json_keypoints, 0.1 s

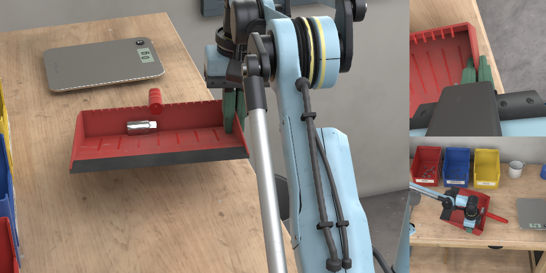R 318 -423 65, 1 7 -100, -82 -57 -5, 7. Camera -83 372 656, 41 -71 -57, -87 -49 -1
{"arm": {"points": [317.4, -431.6, 184.4, 329.6, -415.5, 65.3, 307.1, -431.3, 64.1]}}

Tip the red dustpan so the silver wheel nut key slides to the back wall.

{"arm": {"points": [305.1, -427.5, 168.4, 329.4, -417.7, 50.9, 313.2, -429.0, 48.3]}}
